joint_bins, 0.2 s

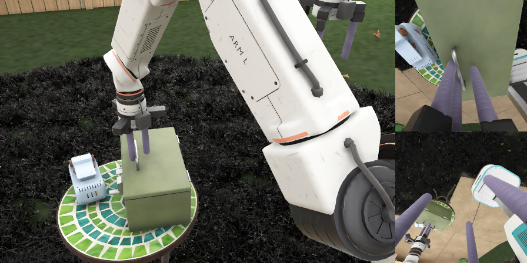R joints 133 29 72 102 93 106 -129, 508 -41 938, 0 0 -100, -30 -95 0, 116. L joints 144 16 -11 101 4 -48 -8, 580 411 703, 0 0 -100, -14 -99 0, 33. Torso joints 496. Camera -131 514 1254, 77 -29 -57, -35 -94 1

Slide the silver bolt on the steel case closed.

128 128 128 128 128 128 128 255 137 126 127 128 131 117 131 84 128
